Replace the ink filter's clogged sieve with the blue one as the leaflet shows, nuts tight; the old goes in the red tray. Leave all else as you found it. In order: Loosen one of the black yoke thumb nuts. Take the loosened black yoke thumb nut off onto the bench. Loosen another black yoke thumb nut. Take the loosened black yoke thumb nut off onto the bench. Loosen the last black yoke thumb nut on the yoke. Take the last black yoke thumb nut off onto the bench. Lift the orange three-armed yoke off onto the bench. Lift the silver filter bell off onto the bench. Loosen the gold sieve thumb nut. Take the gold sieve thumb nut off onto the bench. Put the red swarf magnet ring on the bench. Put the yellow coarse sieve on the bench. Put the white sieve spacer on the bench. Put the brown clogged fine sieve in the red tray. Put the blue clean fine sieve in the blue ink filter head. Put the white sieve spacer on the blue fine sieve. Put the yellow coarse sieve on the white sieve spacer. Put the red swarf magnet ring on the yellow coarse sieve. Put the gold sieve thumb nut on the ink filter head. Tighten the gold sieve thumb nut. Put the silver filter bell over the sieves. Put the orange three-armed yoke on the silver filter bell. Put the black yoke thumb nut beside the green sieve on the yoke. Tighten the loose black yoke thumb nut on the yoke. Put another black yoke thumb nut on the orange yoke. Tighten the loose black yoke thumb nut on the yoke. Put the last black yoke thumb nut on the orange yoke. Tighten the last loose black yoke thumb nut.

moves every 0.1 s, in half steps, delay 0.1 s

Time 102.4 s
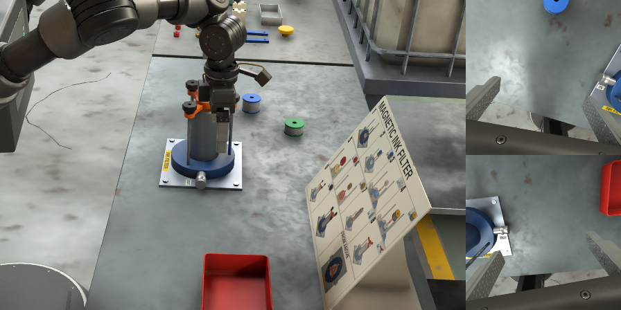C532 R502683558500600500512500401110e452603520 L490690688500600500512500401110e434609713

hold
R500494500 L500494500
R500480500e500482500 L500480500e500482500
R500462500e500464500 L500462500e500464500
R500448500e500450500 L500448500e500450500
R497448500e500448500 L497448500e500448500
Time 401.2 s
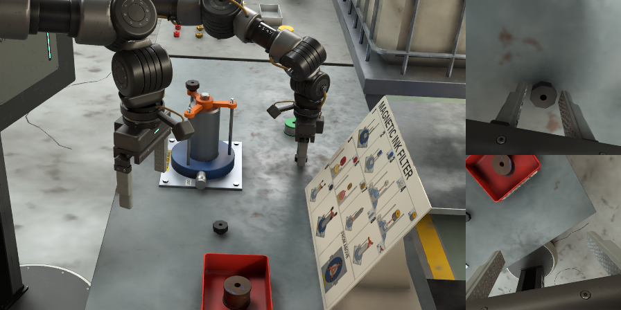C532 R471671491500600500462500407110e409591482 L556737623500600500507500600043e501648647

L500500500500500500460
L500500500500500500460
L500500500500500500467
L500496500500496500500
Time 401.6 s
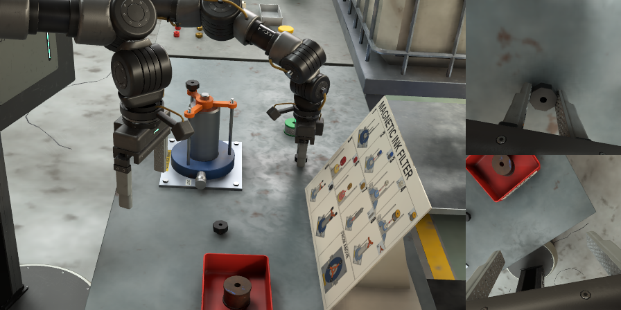C532 R471670491500600500462500407110e409591482 L556737623500600500507500600033e501649646

L497478500500482500500
L496454499500462500500
L486422498500430500500e504446532
L471402496500404500500e500420545
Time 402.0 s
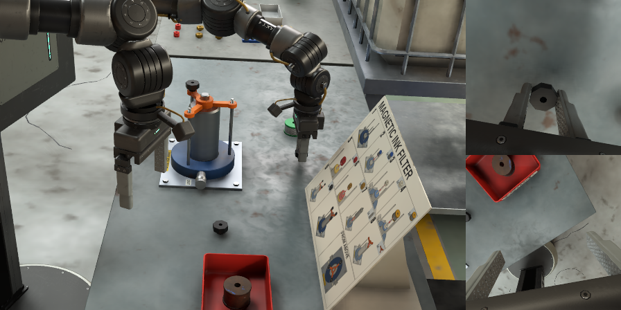C532 R471671491500600500462500407110e409591482 L556732623500600500490500600032e501647648

L457390494500388500500e495400557
L443390492499386502500e488394553
L433394492499382502500e482400551
L426398491500382503500e474400541
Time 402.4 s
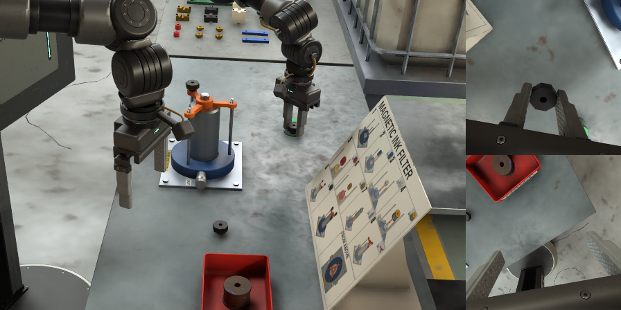C532 R471670491500600500462500407110e409591482 L547711622501600500427501568032e500630658

L421402490500382503500e470404535
L417404488500384503500e465408531
L413410487499384502500e465418531
L408414486499384502500e462424528
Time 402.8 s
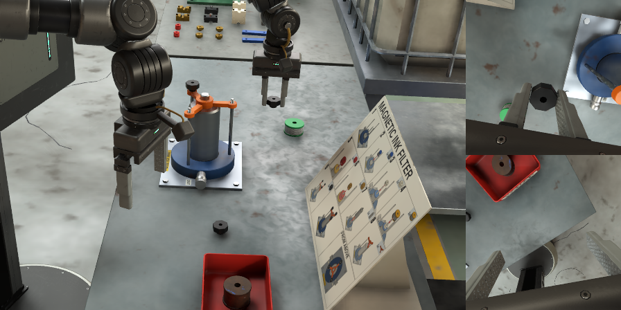C532 R471671491500600500462500408110e409591482 L533693620501600500400501498032e495612666

L406428486499382502500e460430524
L406444486500384503500e463440518
L423478488500384503500e478466513
L444510491500390503500e496496510
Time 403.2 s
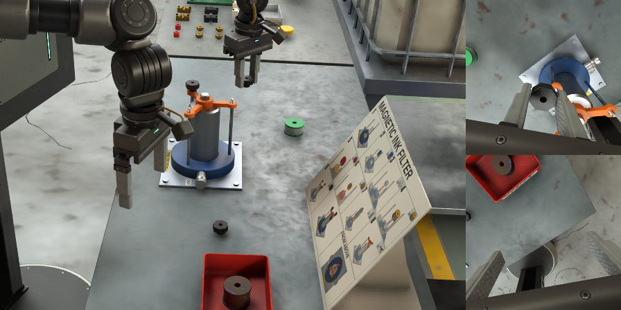C532 R471670491500600500462500408110e409591483 L515680617501600500430501429032e488598671

L470542495499422502500e513522506
L489552498499460502500
L497540500
hold
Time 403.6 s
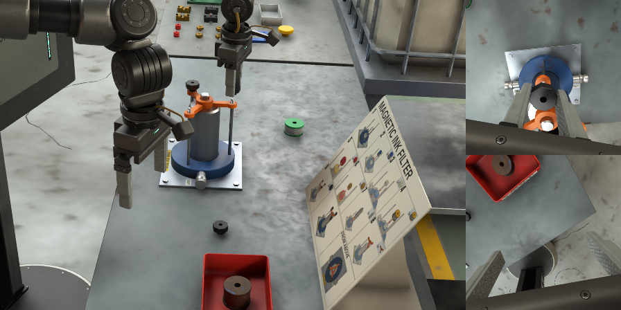C532 R471671491500600500462500407110e409591482 L510687616500600500468500405032e489600672

hold
L498498499500500500500
hold
L500506500500496500500
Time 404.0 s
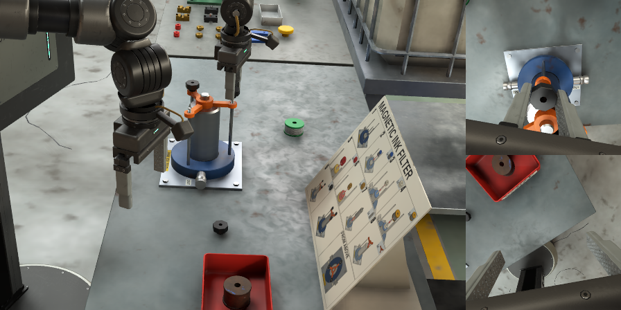C532 R471670491500600500462500407110e409591482 L510688616500600500468500405032e489601672

L500518500500490500500
L499520502500488500500
hold
L500502500
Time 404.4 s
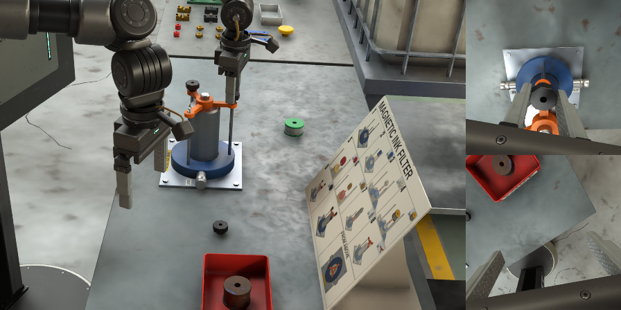C532 R471671491500600500462500407110e409591482 L510691616500600500474500404032e490603672

hold
hold
L500502500500546500500
L500502500500592500500e494488495
L500502500500624500500
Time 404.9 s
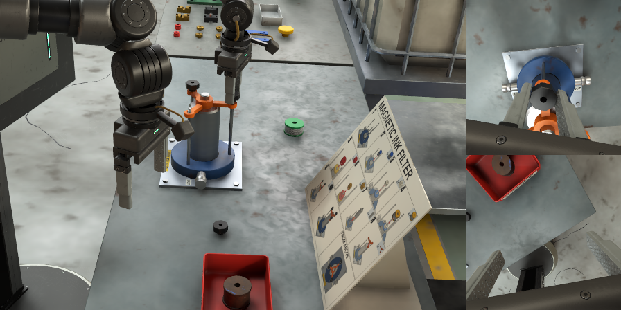C532 R471670491500600500462500407110e409591482 L510691616500600500458500409032e490603672

L500502500500628500500
L500502500500630500500e491484495
L500502500500630500500e498496499
L500502500500628500500
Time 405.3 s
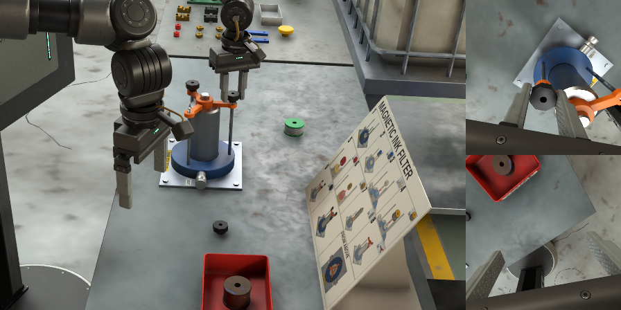C532 R471670491500600500462500407110e409591482 L510691616500600500404500471032e489600671

L500502500500626500500
L500502500500626500500
L500502500500628500500e502504501
L500502500500628500500
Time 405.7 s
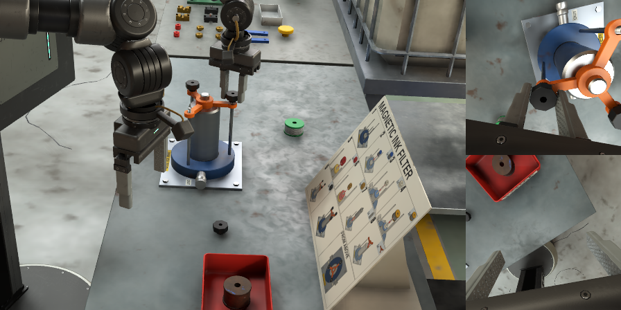C532 R471670491500600500462500407110e409591482 L510691616500600500414500552032e489599670

L500502500500628500500
L500502500500628500500e502502501
L500500500500626500500
L500500500500626500500
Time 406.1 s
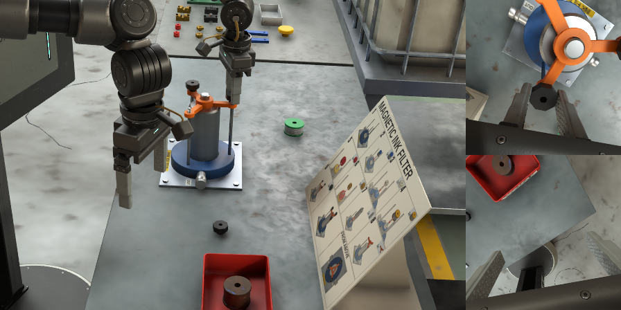C532 R471670491500600500462500408110e409591482 L510691616500600500482500598032e489600671

L500500500500628500500e502504501
L499500502500626500500
L499500502500628500500
L500500500500628500500e498498499
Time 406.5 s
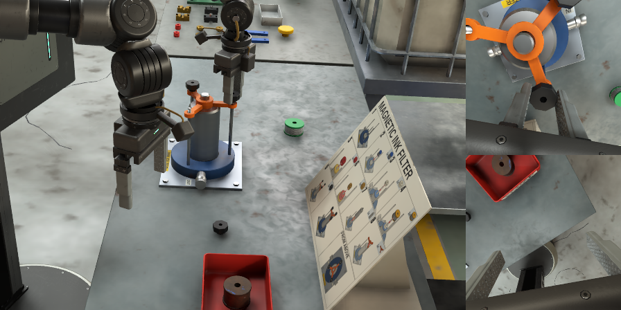C532 R471671491500600500462500408110e409591482 L510691616500600500561500579032e489600671

L500500500500628500500e503506500
L500500500500626500500
L500500500500628500500
L500500500500628500500e502500501
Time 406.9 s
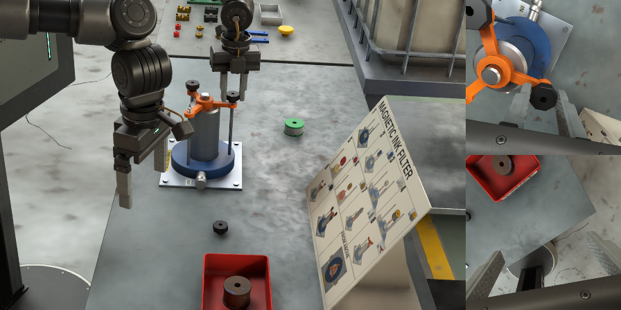C532 R471670491500600500462500408110e409591483 L510691616500600500600500507032e489600671

L500500500500628500500
L500500500500626500500
L500500500500626500500
L500500500500626500500
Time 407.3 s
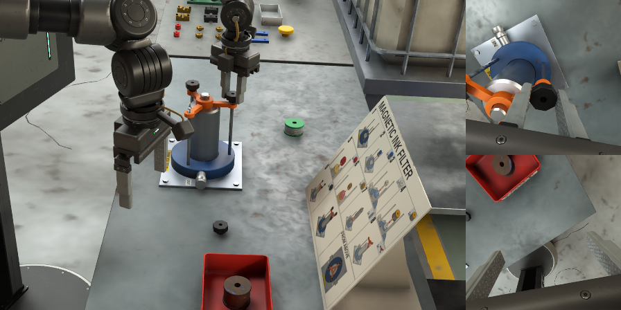C532 R471670491500600500462500407110e409591482 L510691616500600500571500430032e489600670

L500500500500620500500
L500500500500582500500
hold
hold
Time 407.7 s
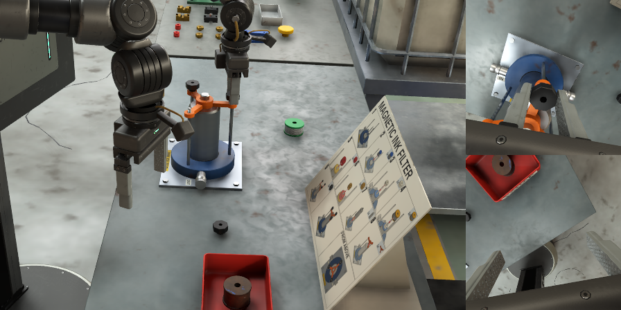C532 R471671491500600500462500407110e409591482 L510691616500600500513500401032e488598670

hold
L500500500500500500510
L500500500500500500507
hold
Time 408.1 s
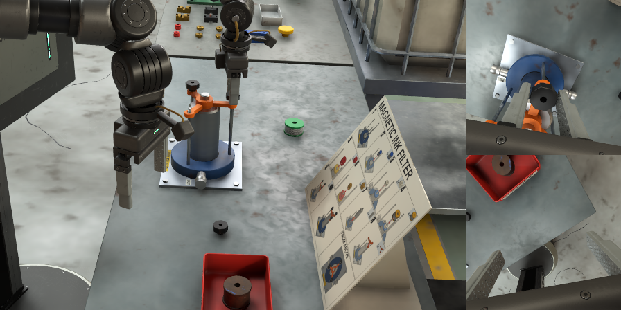C532 R471670491500600500462500407110e409591482 L510691616500600500512500401042e488597669

hold
L499500502500492500500
L499500502500450500500
L500500500500404500500e505508504
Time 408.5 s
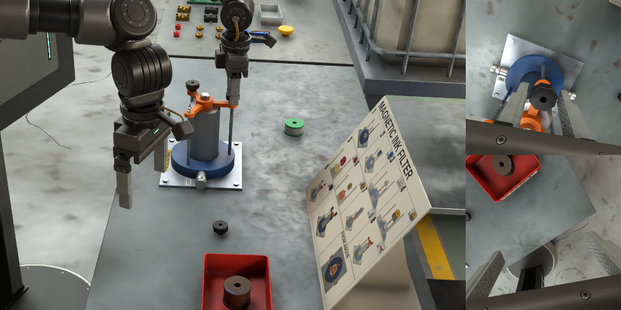C532 R471670491500600500462500407110e409591482 L510691616500600500516500401039e488598669

L500500500500374500500
L500498500500366500500
L500500500500362500500
L500500500500364500500
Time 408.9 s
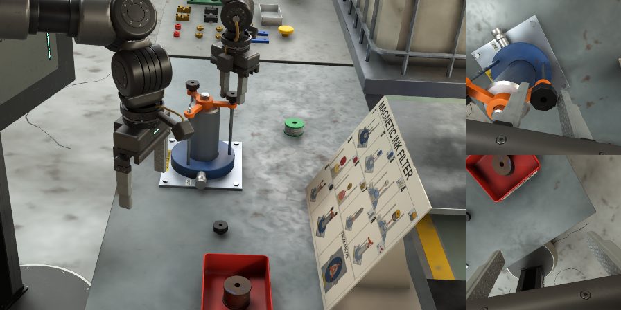C532 R471671491500600500462500407110e409591482 L510691616500600500582500443039e489600671

L500500500500364500500e506514505
L500500500500364500500
L500500500501364498500
L500500500501364498500
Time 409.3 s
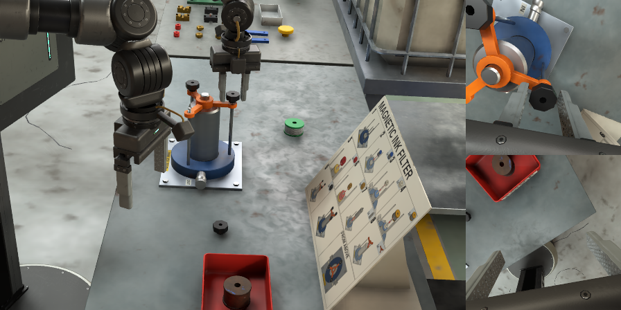C532 R471671491500600500462500408110e409591482 L510691616500600500596500530039e490603672

L500500500500364500500e500498500
L500500500500366500500e496490499
L499498502500366500500
L497500500500366500500e502506501
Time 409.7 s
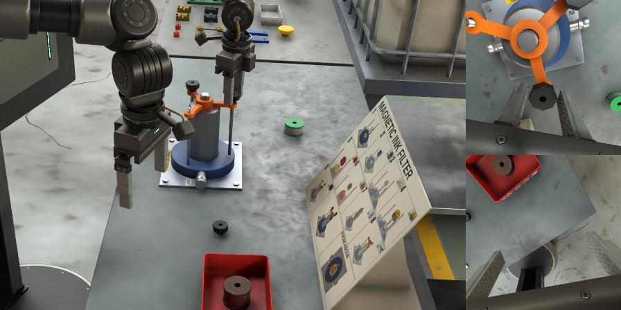C532 R471670491500600500462500407110e409591482 L510691616500600500536500593039e491604672

L500500500500364500500e497496500
L500500500500364500500
L500498500500364500500e503504503
L500500500500364500500e500498500
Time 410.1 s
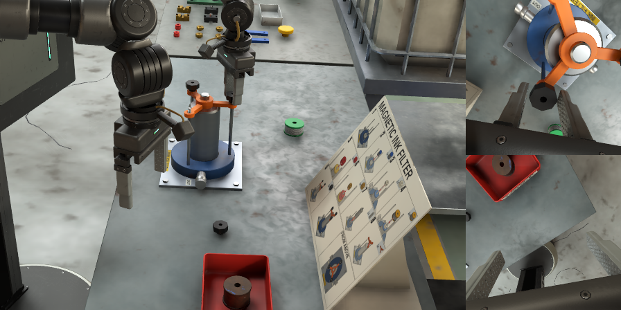C532 R471671491500600500462500407110e409591483 L510691616500600500450500587039e491604672

L500500500500364500500e497494497
L500500500500364500500
L499500502500364500500e500502500
L500500500500372500461e497492497
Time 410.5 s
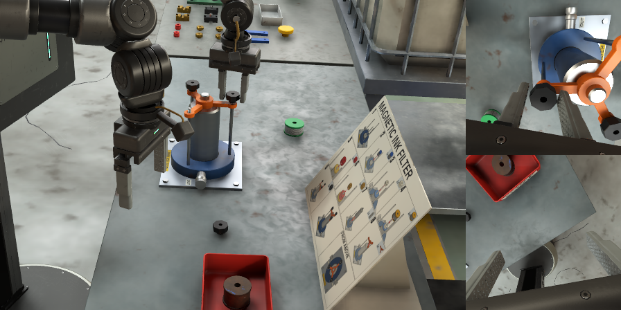C532 R471671491500600500462500408110e409591482 L510691616500600500401500515039e491605672

L500500500500414500500
L498498499500460500500
hold
L500498500500508500500
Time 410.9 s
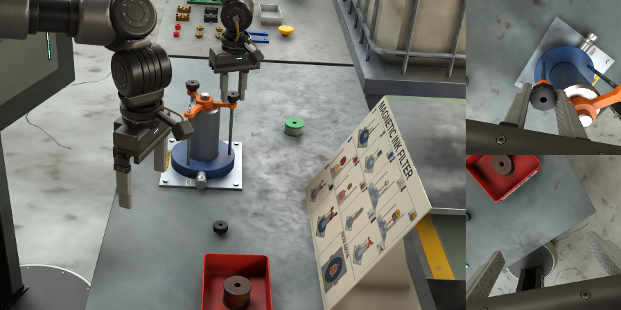C532 R471670491500600500462500407110e409591482 L510691616500600500406500465032e491604672

L500500500500550500500
L500500500500598500500
L500500500500628500500e491482495
L500500500500636500500
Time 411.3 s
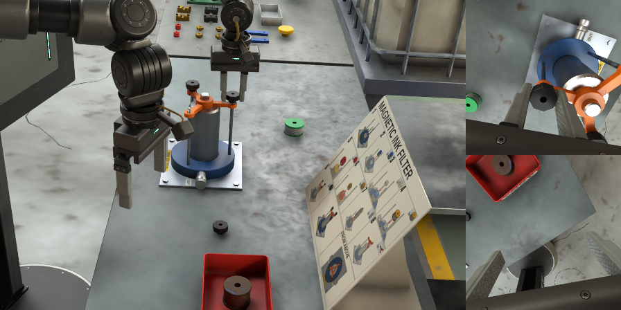C532 R471670491500600500462500407110e409591482 L510691616500600500400500505032e490603672

L500500500500636500500
L500500500500636500500
L500500500500636500500e498496499
L500500500500636500500
